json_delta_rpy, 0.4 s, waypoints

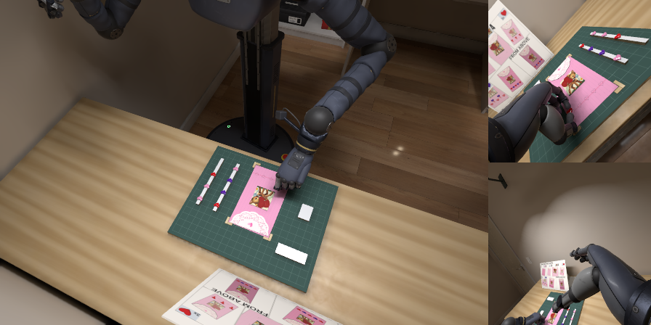R 450 -72 487, -9 93 -35, 94 20 28, 96, tips 15 -12 123, 21 106 124, 4 106 125, -13 107 122, -28 104 102. L 351 406 19, 0 -1 -100, -100 2 0, 3, tips 18 -34 106, 19 -58 108, 6 -45 63, -10 -42 56, -22 -41 51. Camera 758 584 813, -42 -34 -84, -58 81 -4

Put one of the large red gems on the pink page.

{"right": {"position": {"x": 0.4, "y": 0.0, "z": -0.2}}, "left": {"position": {"x": 0.5, "y": -0.3, "z": -7.3}, "rotation": {"roll": 0.1, "pitch": 0.0, "yaw": 0.5}, "grip": 0.01, "thumb": {"thumb_x": 0.0, "thumb_y": -3.0, "thumb_z": -1.0}, "index": {"index_x": 0.0, "index_y": 3.0, "index_z": -1.0}, "ring": {"ring_x": -0.2, "ring_y": -0.3, "ring_z": -0.1}, "little": {"little_x": 0.8, "little_y": 0.9, "little_z": 0.6}}}
